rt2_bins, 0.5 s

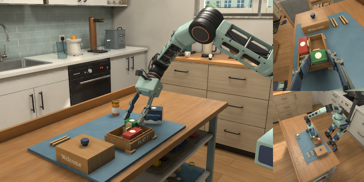R 569 216 85, -10 71 -70, 99 14 0, 57. Base. Camera -183 973 497, 67 -69 -27, -72 -70 -1

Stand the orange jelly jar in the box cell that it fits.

0 143 121 159 128 128 110 144 128 128 128
